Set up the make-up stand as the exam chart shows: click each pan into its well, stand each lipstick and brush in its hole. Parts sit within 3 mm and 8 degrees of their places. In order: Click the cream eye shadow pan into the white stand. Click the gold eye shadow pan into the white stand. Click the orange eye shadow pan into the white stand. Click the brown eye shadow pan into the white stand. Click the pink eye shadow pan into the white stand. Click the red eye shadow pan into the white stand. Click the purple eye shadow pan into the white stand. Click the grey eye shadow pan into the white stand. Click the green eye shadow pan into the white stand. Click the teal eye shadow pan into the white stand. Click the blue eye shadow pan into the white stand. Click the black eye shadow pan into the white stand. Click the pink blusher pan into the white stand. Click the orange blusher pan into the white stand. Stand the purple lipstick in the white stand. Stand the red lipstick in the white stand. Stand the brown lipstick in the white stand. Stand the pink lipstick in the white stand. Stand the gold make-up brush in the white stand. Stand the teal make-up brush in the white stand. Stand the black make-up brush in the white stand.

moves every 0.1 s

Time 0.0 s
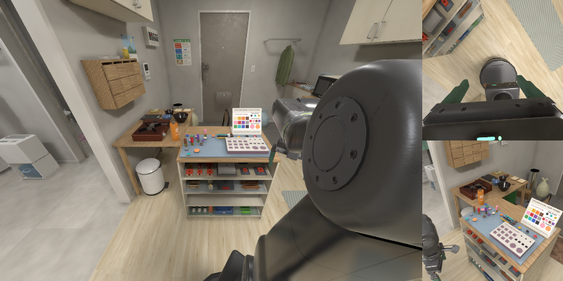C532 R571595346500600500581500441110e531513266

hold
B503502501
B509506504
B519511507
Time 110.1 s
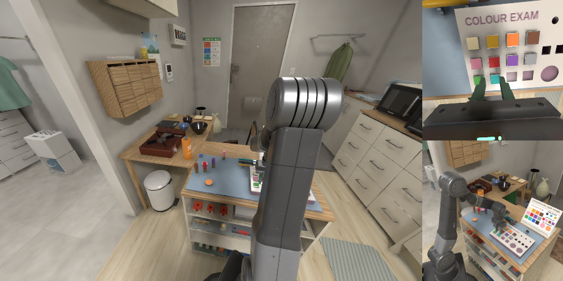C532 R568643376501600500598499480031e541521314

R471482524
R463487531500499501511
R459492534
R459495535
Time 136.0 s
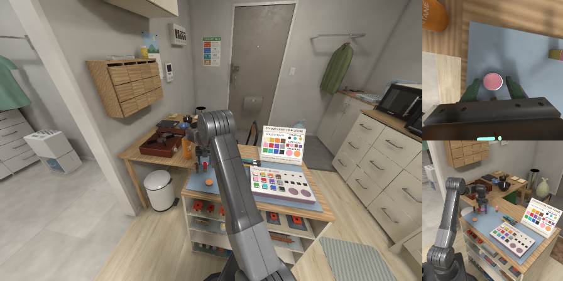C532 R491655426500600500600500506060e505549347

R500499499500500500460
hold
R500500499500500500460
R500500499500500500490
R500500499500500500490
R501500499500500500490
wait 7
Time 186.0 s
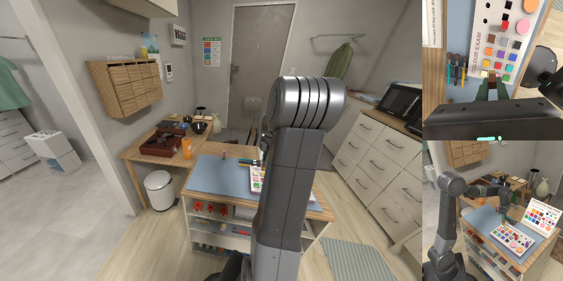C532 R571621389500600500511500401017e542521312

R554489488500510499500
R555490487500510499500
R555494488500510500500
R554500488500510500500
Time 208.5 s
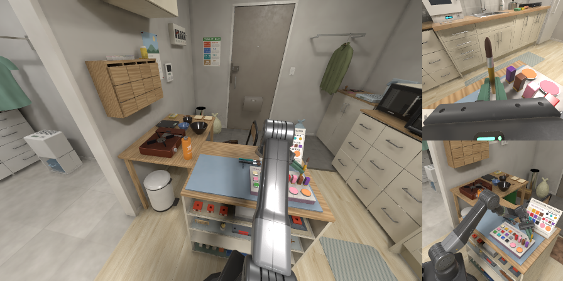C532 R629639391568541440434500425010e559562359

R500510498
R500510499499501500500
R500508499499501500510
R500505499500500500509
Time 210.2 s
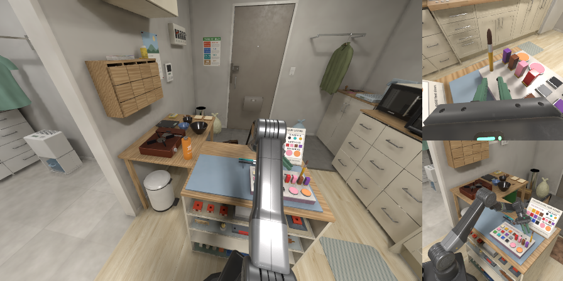C532 R615642401561558447438494422022e552560360

R470504520513494527500
R468504521514494528500
R467504521514494528500
R467503521514494527500
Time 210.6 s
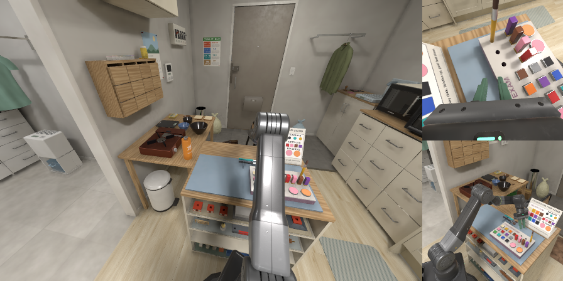C532 R601644411536587466449488415022e550552354

R467502521514493528500
R467502521514493528500
R467501520514494528500
R467500520514494528500
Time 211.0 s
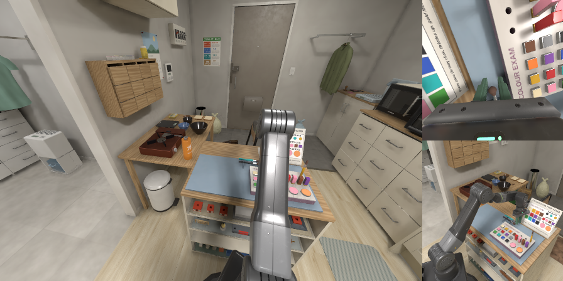C532 R587645421500599487463488408022e552549351

R466500520514494528500
R466500519513494528500
R467500518513494527500
R471499517512495524500
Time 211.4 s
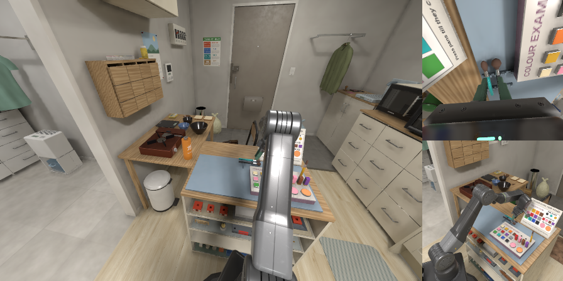C532 R574645429466594503474494404022e557551351

R475500514509496519500
R483504509505497512500
R492507504502499505500
R498505500
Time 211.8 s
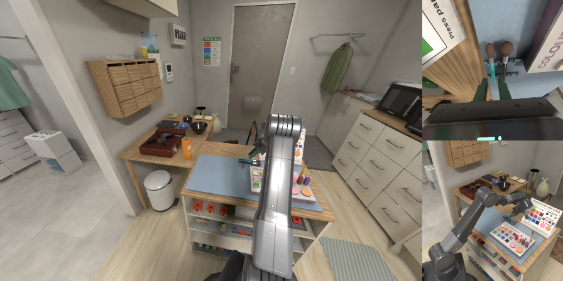C532 R565646434446583511480500402022e559554353

R499502499
hold
hold
R501506498
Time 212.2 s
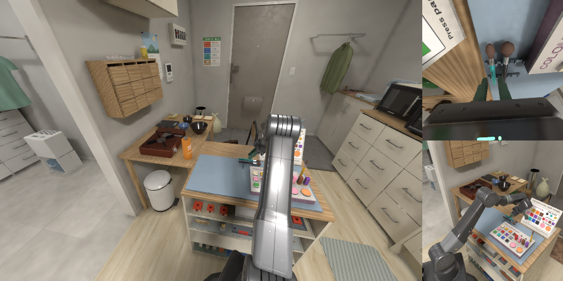C532 R564647435445583511480500402022e559555354

R501512497
R500514497
R500512498
R500509499
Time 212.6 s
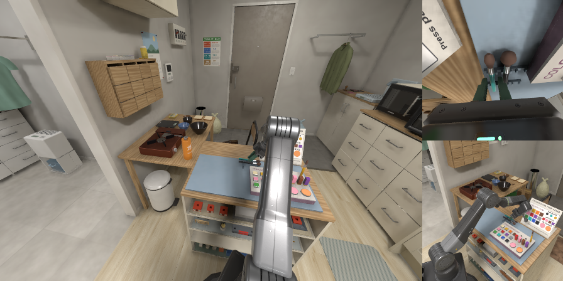C532 R565653434445583511480500402022e560557355

R500506499
hold
R500500499
R500499499500500500477
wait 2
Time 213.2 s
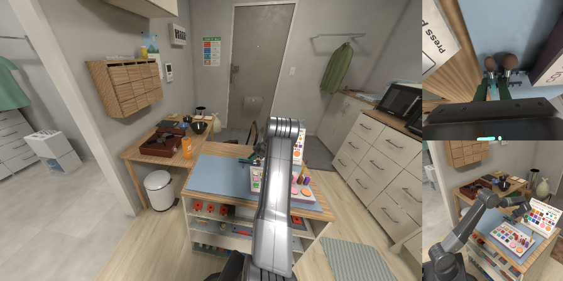C532 R565655434445583511480500402022e560558356

hold
hold
hold
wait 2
R500493499
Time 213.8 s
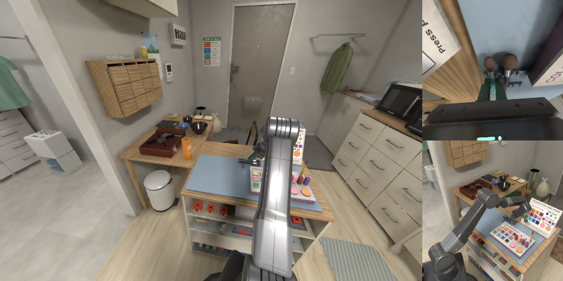C532 R564654434445583511480500402010e560558356

R501486498
R507479494500500496500
R514475489499500490500
R523474482496500482500
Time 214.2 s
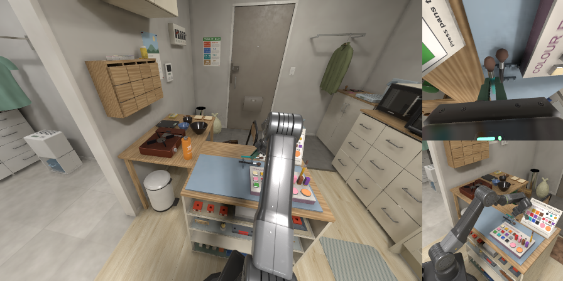C532 R569646431454588510480500402010e558552352

R530478478495500474500
R534482475494500470500
R535483473494500469500
R537483473494500469500
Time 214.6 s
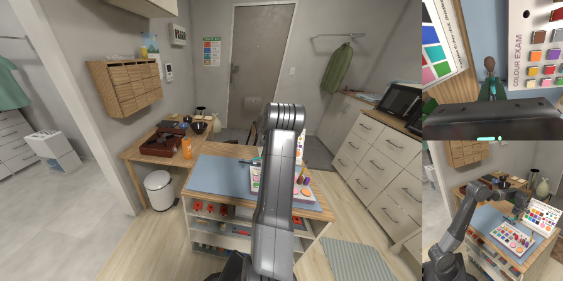C532 R583638420494600501480500402010e552542344

R537483473493500469500
R538483472493500468500
R538484472494500468500
R538484471494500468500
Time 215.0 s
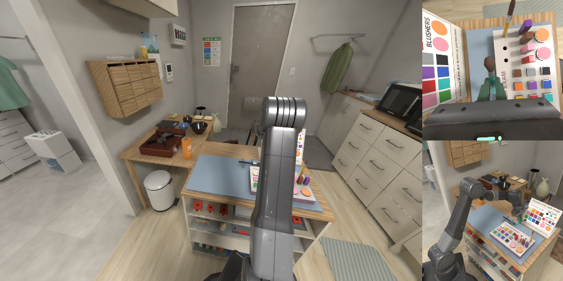C532 R597632410533594493479500402010e547536338

R538485471494500469500
R536487472494500469500
R535489473494500471500
R529496477495500476500
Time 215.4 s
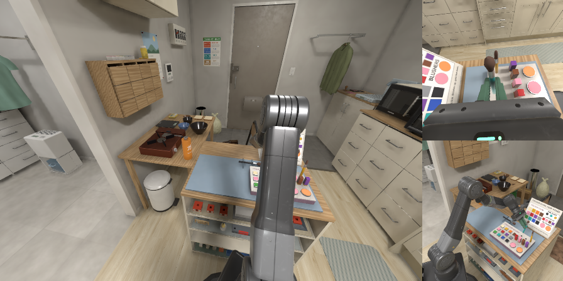C532 R615626397573567484479500402010e547535336

R522504482496500482500
R512510490498499489500
R505511495
R501507498500500499500
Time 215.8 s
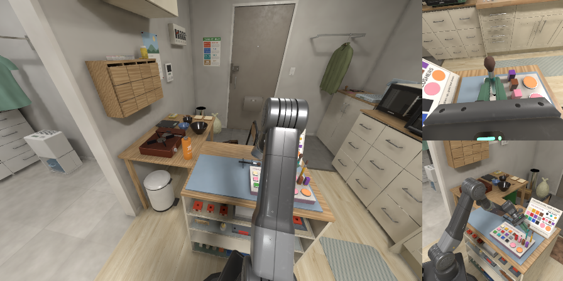C532 R619630394581556483480500402010e549537339

hold
hold
hold
R499502499
R499504499
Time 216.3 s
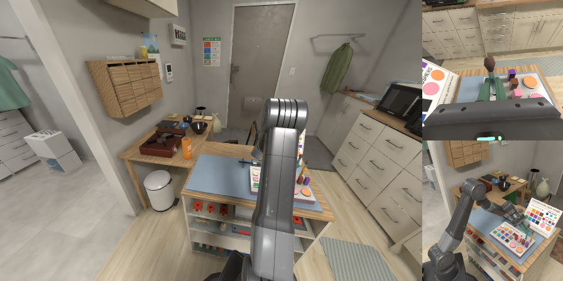C532 R619631394581556483479500402010e549538340

R500505499
R500505499
R500505499
R500504499
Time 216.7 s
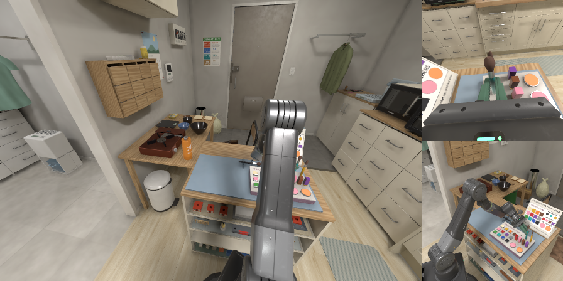C532 R619633394581556483479500402010e549539341

R500502499
hold
hold
R500505499
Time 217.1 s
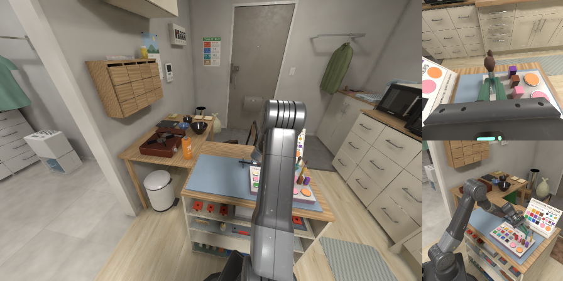C532 R619634394581556483479500402010e549539341

R500510499
R500511499
R500508499500500500510
R500504498500500500508
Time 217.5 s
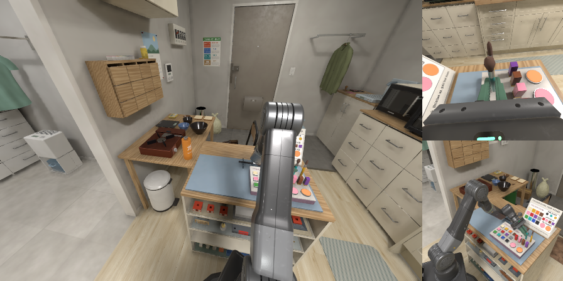C532 R619639394581556483479500402010e550541343

hold
hold
hold
hold
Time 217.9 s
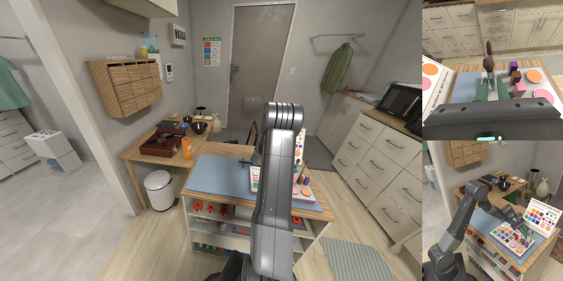C532 R619639394581556483479500402018e550541344

hold
hold
hold
hold
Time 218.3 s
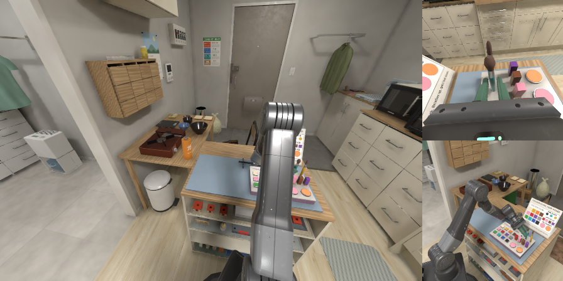C532 R619639394581556483479500402018e550541344

hold
R495496500
R488492502
R479488506501500502500
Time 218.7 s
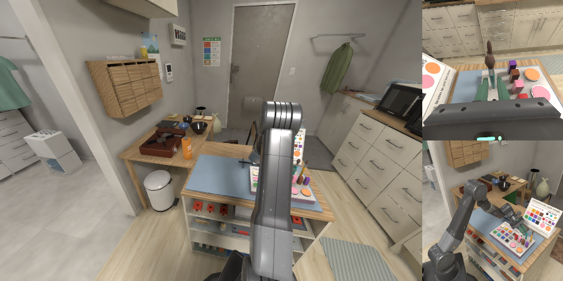C532 R615637394581556483480500402018e549541343

R472487508502500506500
R470492511503500514500
R470499513504500523503
R470504516505500528500
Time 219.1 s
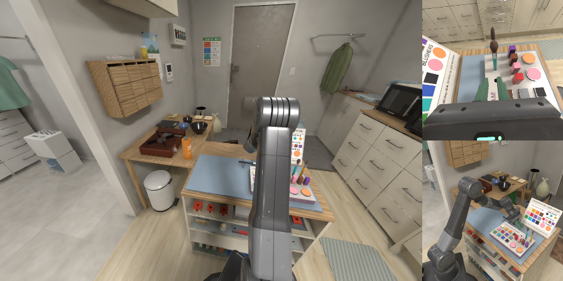C532 R603635400565575486480500402018e543537339

R469506518506500530500
R468508519506500531500
R467508520506500531500
R468508520506500531500
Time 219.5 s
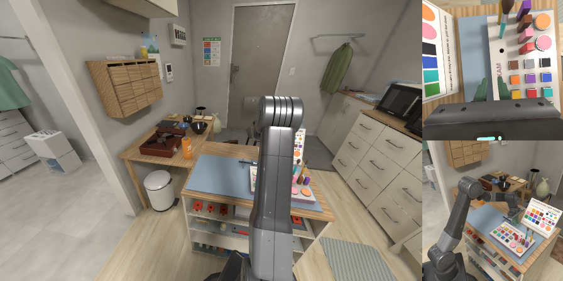C532 R589638409526596494480500402021e544536338

R468508521507500531500
R468508520506501532500
R468508520506500532500
R470508520506500531500
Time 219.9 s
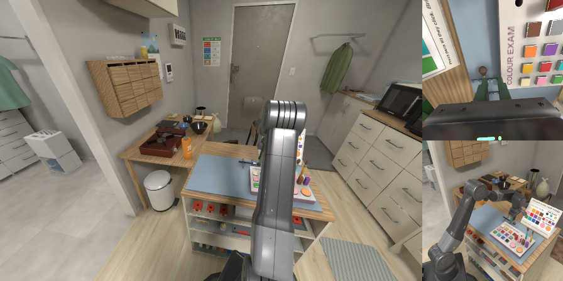C532 R575642419480598504480500402021e550540341

R470507520506500530500
R473506518505500528500
R478507514504500523500
R486508509503501514500
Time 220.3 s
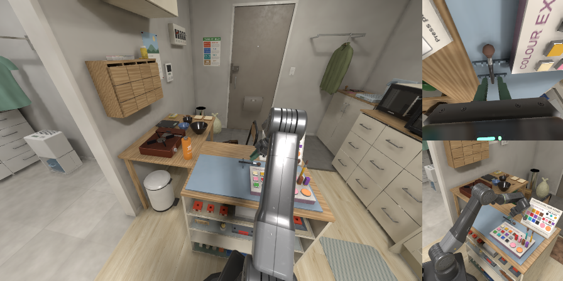C532 R564645426447584511480500402021e557547347

R493509503
R497506500
hold
hold
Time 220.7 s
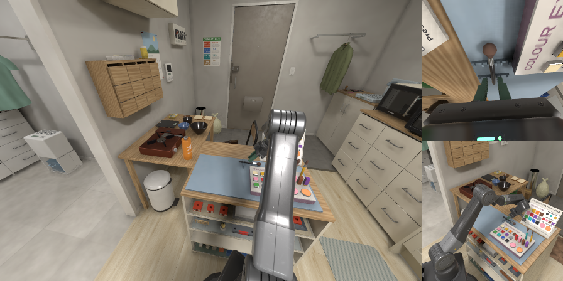C532 R563647427445583512480500402021e558549349

hold
R501506498
R501512498
R501514498500500501500
R501512498
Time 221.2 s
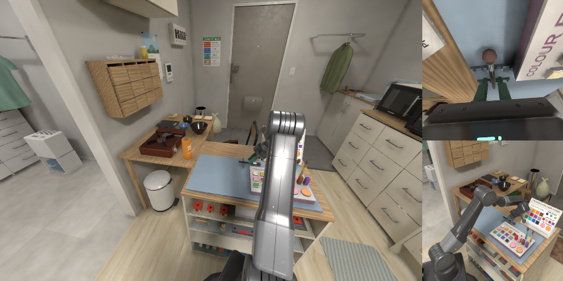C532 R563651427445583511480500402021e559551351

R501509498
R500506499
hold
hold
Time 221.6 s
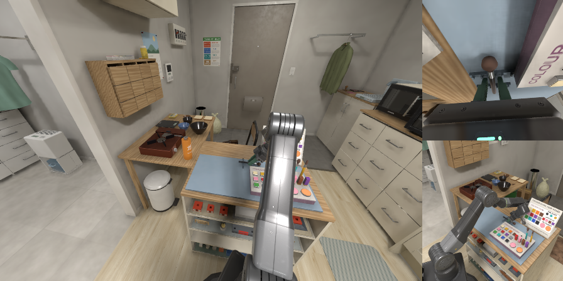C532 R563655427445583511479500402021e559552352

R500499499500500500478
hold
hold
hold
hold
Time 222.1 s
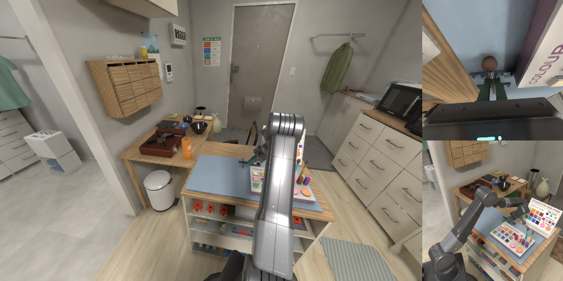C532 R563655427445583511479500402011e559553352

hold
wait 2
R500493499
R501487498500500499500
R507482494499500496500
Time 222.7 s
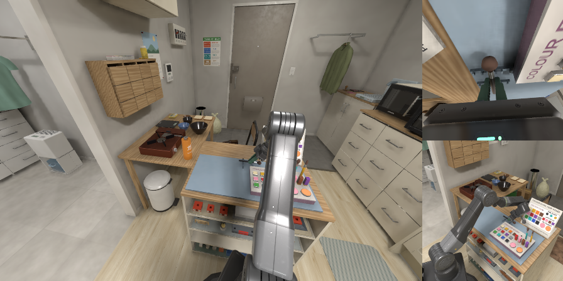C532 R564651426446583511480500402011e559551351

R514480488498500492500
R522480484497500483500
R526481482495500475500
R528481481494500471500
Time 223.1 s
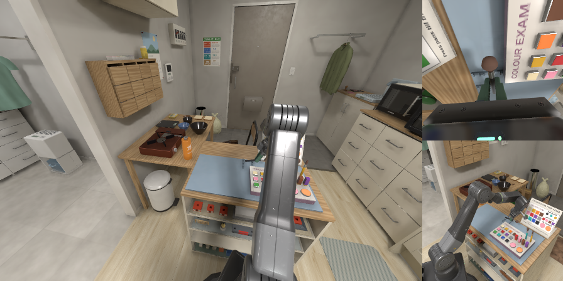C532 R572644421465594507479500402011e555543344

R530480480494500470500
R531479479494500469500
R531479480494500468500
R531478480494500468500
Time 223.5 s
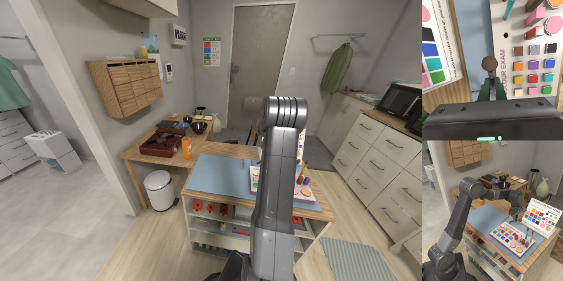C532 R586635411515599497479500402010e547536337

R531478479493500469500
R531478479493500469500
R532480478494500469500
R532484478494499469500
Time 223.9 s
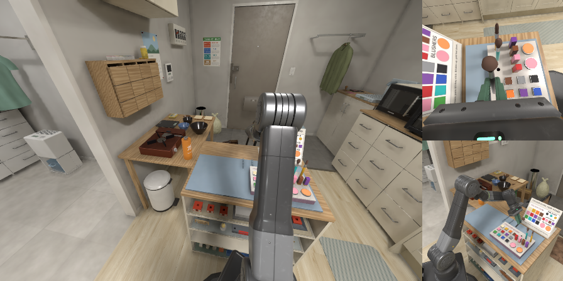C532 R598627403551585489479500402010e543533334

R531489478494499470500
R524500483495500474500
R517510488496500480500
R509515493498500488500
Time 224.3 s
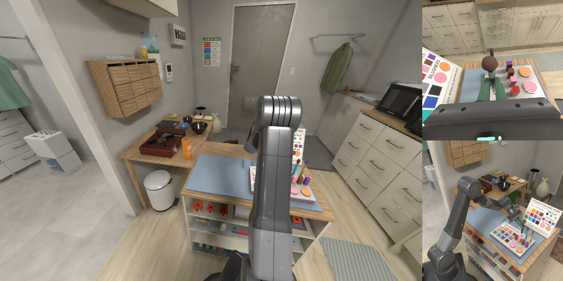C532 R609627396580558483479500402010e543535337

R503513496499500495500
R501507498
R500502498
hold
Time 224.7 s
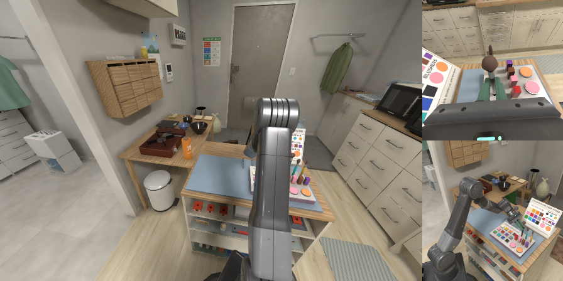C532 R609630396581556483479500402010e544537340

hold
R500502499501500500500
R500504499
R500506499
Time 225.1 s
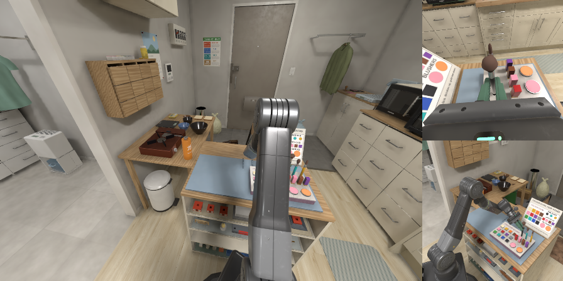C532 R609631396581556483479500402010e544538340

R500505499
R500505499
R500504499
R500503499
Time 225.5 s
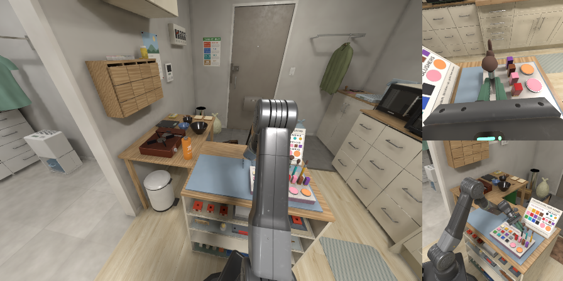C532 R609634396581556483479500402010e544539342

hold
hold
hold
R500504499
R500509499
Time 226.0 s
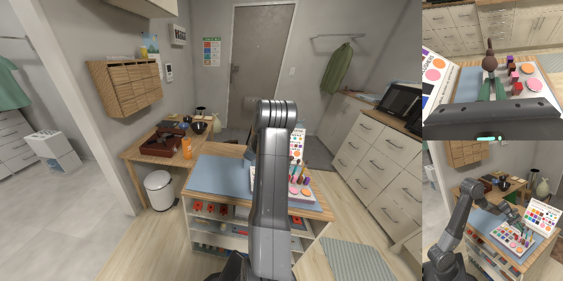C532 R609635396581556483479500402010e544539342

R501511499
R501509499500500500510
R500504499500500500508
hold
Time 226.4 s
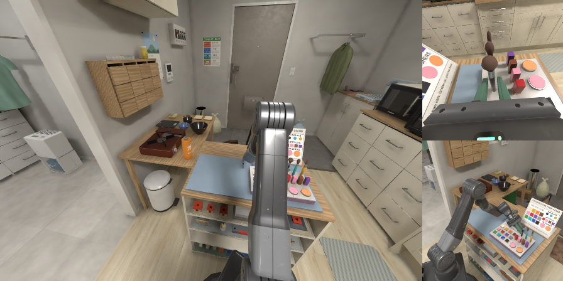C532 R609638396581556483479500402020e545541344

hold
hold
hold
hold
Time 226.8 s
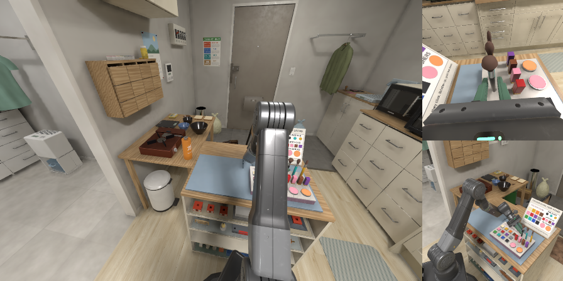C532 R609638396581556483479500402020e545541344

hold
hold
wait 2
R495496499
R489491501
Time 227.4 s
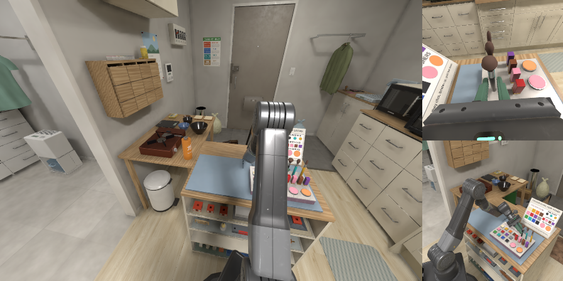C532 R608638396581556483479500402019e544541344

R479482503
R472473505500500500540
R470462505500500500540
R474454504500500500540
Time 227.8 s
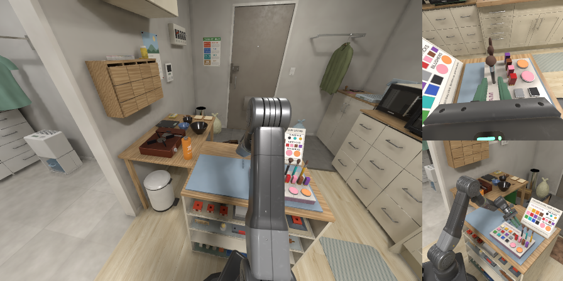C532 R598627398581556483480500402033e538536339

R481454502500500500540
R488460501500501500525
R493471501
R496482500
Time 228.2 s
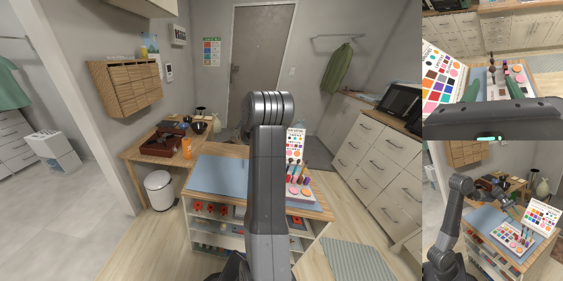C532 R592610400581556483479500402059e534531332

R498491499
hold
hold
hold
